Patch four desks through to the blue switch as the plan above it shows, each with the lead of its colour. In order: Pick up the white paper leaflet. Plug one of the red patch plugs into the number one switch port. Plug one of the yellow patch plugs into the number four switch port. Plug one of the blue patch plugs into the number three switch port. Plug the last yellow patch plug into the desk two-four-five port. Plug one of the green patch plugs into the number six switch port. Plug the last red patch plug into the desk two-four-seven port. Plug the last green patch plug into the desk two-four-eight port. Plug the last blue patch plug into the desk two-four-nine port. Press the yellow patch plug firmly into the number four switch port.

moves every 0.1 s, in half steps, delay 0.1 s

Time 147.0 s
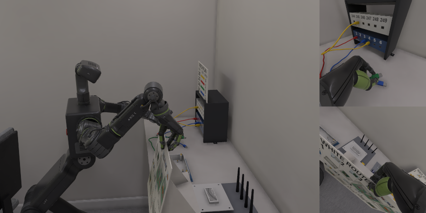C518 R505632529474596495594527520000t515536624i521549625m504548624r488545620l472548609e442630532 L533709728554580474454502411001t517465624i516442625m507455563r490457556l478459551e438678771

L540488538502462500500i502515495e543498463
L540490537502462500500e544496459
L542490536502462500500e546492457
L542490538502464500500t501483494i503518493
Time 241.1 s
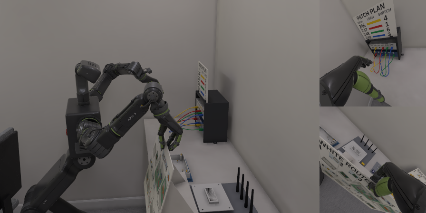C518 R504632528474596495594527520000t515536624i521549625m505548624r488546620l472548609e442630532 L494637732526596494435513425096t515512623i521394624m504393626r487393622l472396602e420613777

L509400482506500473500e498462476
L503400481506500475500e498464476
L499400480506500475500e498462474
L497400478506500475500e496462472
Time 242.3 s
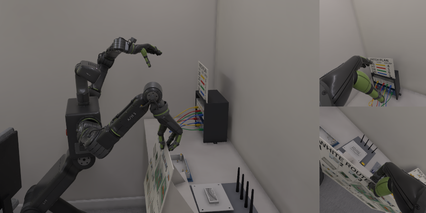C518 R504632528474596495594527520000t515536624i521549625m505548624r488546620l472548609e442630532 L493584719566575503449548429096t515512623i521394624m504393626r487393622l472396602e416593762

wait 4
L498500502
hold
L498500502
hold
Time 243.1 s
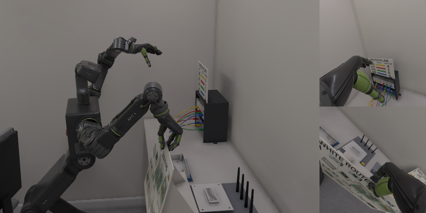C518 R504632528474596495594527520000t515536624i521549625m505548624r488546620l472548609e442630532 L493584719566575503449548429096t515512623i521394624m504393626r487393622l472396602e416593762

hold
R498492502 L498494502
R498480502e500482500 L498482502e500482500
R499462504t502528487i498482491r501496498e500466500 L498466502e498464500
R499448504e502452502 L499452504e500456500
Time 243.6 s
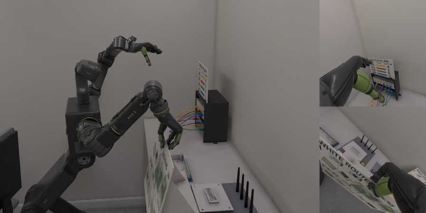C518 R504628528474596495594527520000t515536624i521549625m505548624r488546620l472548609e442626532 L493580718566575503449548429096t515512623i521394624m504393626r487393622l472396602e416589762

R498446502e503450504 L497450505e500456498
R498448502i499483492m500492495e502452502 L498452502e500456498
R498452502e500456502 L498454502e500456498
R498456502e500458500 L498458502e500460500
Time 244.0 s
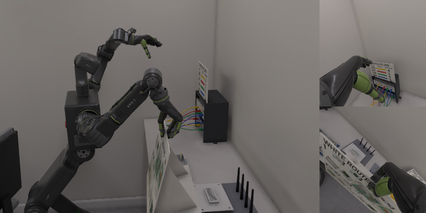C518 R504617528474596495594527520000t516537624i521549625m506548624r488545619l472548609e442616533 L493569719566575503449548429096t515512623i521394624m504393626r487393622l472396602e416580761

R498458502i498482491m499493496r500498499e500462500 L496462503e500462502
R498468502e497470496 L496472503e501464504
Le501478504
R496494503
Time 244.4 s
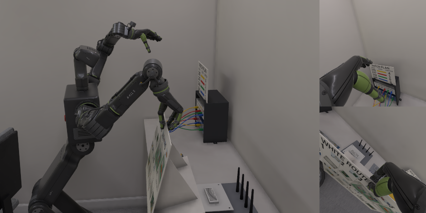C518 R505611528474596495594527520000t516536624i521549625m505548624r488545619l472548609e442610532 L493564719566575503449548429096t515512623i521394624m504393626r487393622l472396602e416574762

Rr501497499
hold
hold
L496496503
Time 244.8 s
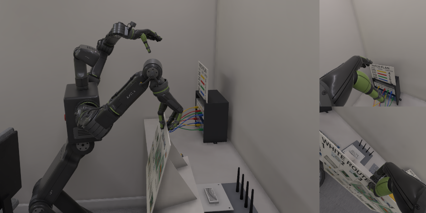C518 R504612528474596495594527520000t516536624i521549625m505548624r488545620l472548609e442610532 L493564718566575503449548429096t515512623i521394624m504393626r487393622l472396602e416573762

B503505507
B508513520
B513523535
B517531548
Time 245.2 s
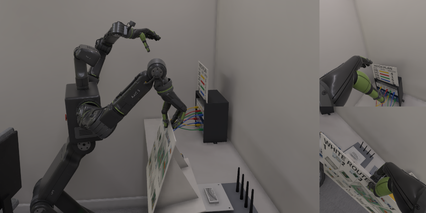C518 R510612535474596494593526524000t516537624i521550625m505547624r488545620l472548609e446610536 L491563724566575506452549427096t515512623i521394624m504393626r487393622l472396602e414573765

B521538558
B524543566
B525547571
B525548573
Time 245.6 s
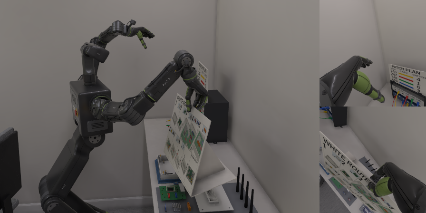C518 R539611587476596488586527543000t516537624i521549625m505548624r488545620l472548609e477609574 L481564768563575520468548418096t515512623i521394624m504393626r487393622l472396602e395573791

B524548572
B523545568
B521539560
B518533550
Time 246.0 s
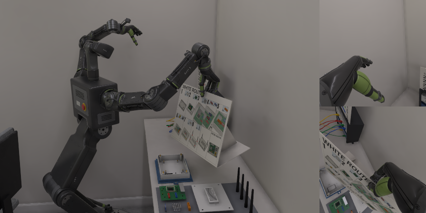C518 R554611633478596484577527558000t516537624i521549625m505548624r488545620l472548609e493610605 L463564801559575531484548414096t515512623i521394624m504393626r487393622l472396602e377573805

B514526539
B509516525
L499496492502500500500 B504507511
hold
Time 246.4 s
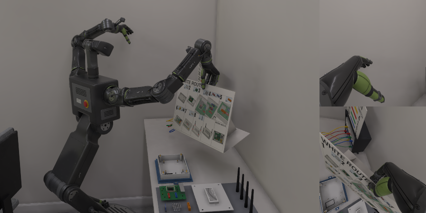C518 R558611661480596481571527566000t516536624i521549625m505548624r488545620l472548609e503610630 L450564818555575537493548412096t515512623i521394624m504393626r487393622l472396602e363573814

hold
hold
hold
hold
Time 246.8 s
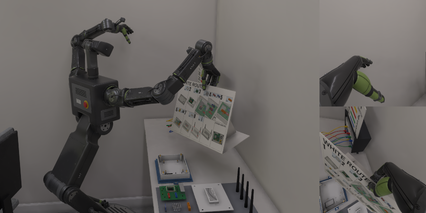C518 R559612659480596482571527566000t516537624i521549625m505547624r488545620l472548609e503610631 L451563816555574537493549413096t515512623i521394624m504393626r487393622l472396602e363573815

hold
hold
hold
hold
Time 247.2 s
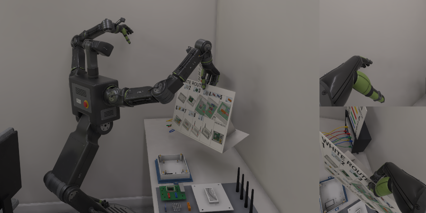C518 R558611660480596482571527566000t516536624i521549625m505548624r488545620l472548609e503610631 L451564817555575537493549413096t515512623i521394624m504393626r487393622l472396602e363573815

R488496512500502500500t500528488r501497498
R476494530500504500500
R461494548500506500500
R449494564500508500500r500499499
